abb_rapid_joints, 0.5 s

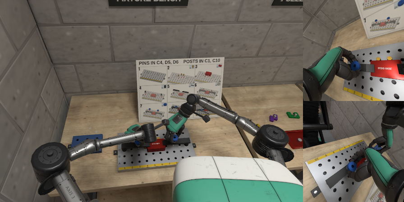R joints 87 27 -88 71 121 -80 -78, 485 -37 96, -3 -2 -100, -49 87 0, 28, tips 15 24 124, 24 67 125, 5 67 125, -10 43 56, -22 42 51. L joints 100 44 -105 116 53 -88 106, 484 144 98, 0 0 -100, -87 -49 1, 28, tips 16 -23 125, 24 -67 126, 6 -66 126, -10 -40 61, -21 -40 55. Torso joints 303. Base. Camera -23 166 888, 69 -11 -71, -11 -99 4
T_ROB_R: MoveAbsJ [86.7,26.8,-87.9,71.4,120.9,-79.9,-78.2], vmax, fine, tool0;
T_ROB_R: g_MoveTo 28.0;
T_ROB_R: Set_thumb [15.4,23.8,123.7];
T_ROB_R: Set_index [24.2,67.0,125.2];
T_ROB_R: Set_middle [5.5,66.7,125.4];
T_ROB_R: Set_ring [-10.3,42.8,55.6];
T_ROB_R: Set_little [-21.8,41.7,50.9];
T_ROB_L: MoveAbsJ [99.7,43.8,-104.9,116.4,53.2,-87.6,106.3], vmax, fine, tool0;
T_ROB_L: g_MoveTo 28.5;
T_ROB_L: Set_thumb [15.7,-22.7,124.5];
T_ROB_L: Set_index [23.8,-66.6,125.6];
T_ROB_L: Set_middle [6.4,-65.9,125.5];
T_ROB_L: Set_ring [-9.8,-40.0,61.2];
T_ROB_L: Set_little [-20.8,-40.1,55.3];
Set_torso [302.8];
Set_base [0.0,0.0,0.0];

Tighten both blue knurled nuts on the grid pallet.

T_ROB_R: MoveAbsJ [94.4,43.6,-99.1,101.2,96.2,-44.3,-8.6], vmax, fine, tool0;
T_ROB_R: g_MoveTo 13.1;
T_ROB_R: Set_thumb [17.7,38.0,120.4];
T_ROB_R: Set_index [22.8,57.7,122.6];
T_ROB_R: Set_middle [5.9,61.1,123.4];
T_ROB_R: Set_ring [-10.7,42.4,56.1];
T_ROB_R: Set_little [-21.4,41.6,50.9];
T_ROB_L: MoveAbsJ [101.1,60.1,-107.0,118.5,62.9,-49.1,43.2], vmax, fine, tool0;
T_ROB_L: g_MoveTo 13.8;
T_ROB_L: Set_thumb [15.2,-36.9,121.6];
T_ROB_L: Set_index [22.6,-58.0,123.6];
T_ROB_L: Set_middle [6.3,-58.4,123.1];
T_ROB_L: Set_ring [-9.8,-40.5,57.8];
T_ROB_L: Set_little [-20.9,-40.1,53.0];
Set_base [0.1,-0.1,0.0];
